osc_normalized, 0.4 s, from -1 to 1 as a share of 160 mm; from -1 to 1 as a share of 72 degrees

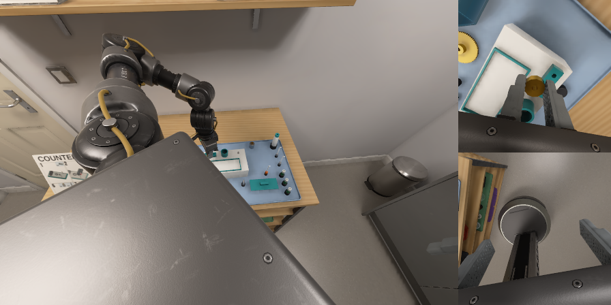R 408 -206 393, 0 0 -100, 0 -100 0, 110. L 296 455 129, 0 0 -100, 19 98 0, 23. Base. Head 52 54. Camera 96 58 732, 37 46 -81, 78 -62 0

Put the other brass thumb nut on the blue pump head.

[0.000, 0.000, 0.000, 0.000, 0.000, 0.000, -1.00, -0.161, 0.554, -0.032, -0.004, 0.000, 0.232, 0.72, 0.000, 0.000, 0.000, 0.000, 0.000]
